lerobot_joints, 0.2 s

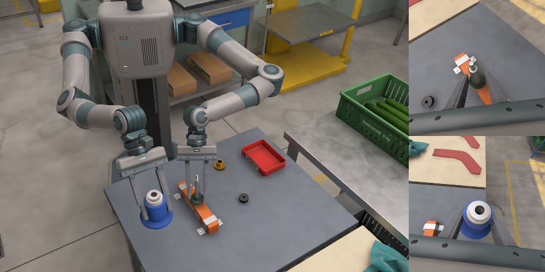R joints 82 0 -51 52 -138 78 23, 913 20 221, 60 18 -78, 29 -96 0, 57. L joints 83 36 -87 101 -128 72 63, 757 153 81, 57 -8 -82, -12 -99 0, 41. Torso joints 650. Base. Camera 1549 45 1049, -74 12 -66, 16 99 1
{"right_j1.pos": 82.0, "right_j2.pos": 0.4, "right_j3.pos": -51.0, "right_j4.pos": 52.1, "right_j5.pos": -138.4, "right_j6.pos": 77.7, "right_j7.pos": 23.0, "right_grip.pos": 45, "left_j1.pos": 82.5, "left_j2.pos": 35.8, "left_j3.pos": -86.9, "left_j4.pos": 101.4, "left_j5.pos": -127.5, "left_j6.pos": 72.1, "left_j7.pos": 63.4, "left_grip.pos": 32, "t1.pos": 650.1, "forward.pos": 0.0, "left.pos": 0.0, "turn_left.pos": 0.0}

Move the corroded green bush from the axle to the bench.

{"right_j1.pos": 82.0, "right_j2.pos": 0.5, "right_j3.pos": -51.0, "right_j4.pos": 52.3, "right_j5.pos": -138.4, "right_j6.pos": 77.8, "right_j7.pos": 23.1, "right_grip.pos": 38, "left_j1.pos": 82.6, "left_j2.pos": 35.8, "left_j3.pos": -86.8, "left_j4.pos": 101.5, "left_j5.pos": -127.4, "left_j6.pos": 72.1, "left_j7.pos": 63.4, "left_grip.pos": 14, "t1.pos": 650.2, "forward.pos": 0.0, "left.pos": 0.0, "turn_left.pos": 0.0}
